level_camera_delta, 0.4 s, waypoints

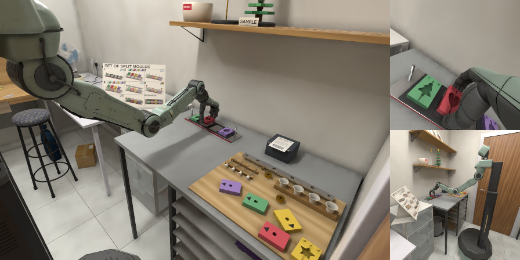R 95 548 1155, 1 100 5, 73 -4 68, 71, tips 20 11 149, 31 101 150, 8 101 150, -14 51 67. Base. Camera 594, 2 48 88, 100 -3 0

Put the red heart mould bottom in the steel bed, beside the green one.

R501503499500500500486t500518499i499491499m500491498r500499501 B500500500
